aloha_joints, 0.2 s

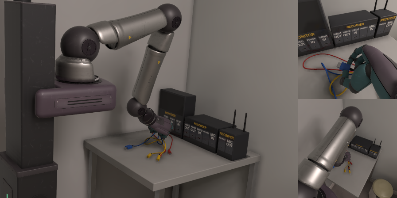R joints -1 74 16 112 9 -59 36, 530 155 56, 35 54 -76, 84 -54 0, 6, tips 20 32 107, 18 63 108, 6 45 62, -10 43 56, -22 43 51. Torso joints 830. Base. Camera -483 -1042 556, 60 77 -22, 79 -60 7
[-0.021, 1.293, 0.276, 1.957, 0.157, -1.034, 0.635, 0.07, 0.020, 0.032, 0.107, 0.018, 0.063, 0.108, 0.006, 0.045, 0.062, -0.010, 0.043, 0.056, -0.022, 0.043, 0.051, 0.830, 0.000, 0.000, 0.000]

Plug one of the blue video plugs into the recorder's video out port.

[-0.093, 1.300, 0.327, 1.892, 0.486, -1.060, 0.585, 0.00, 0.021, 0.044, 0.101, 0.020, 0.052, 0.102, 0.006, 0.045, 0.062, -0.010, 0.043, 0.056, -0.021, 0.042, 0.050, 0.830, 0.000, 0.000, 0.000]
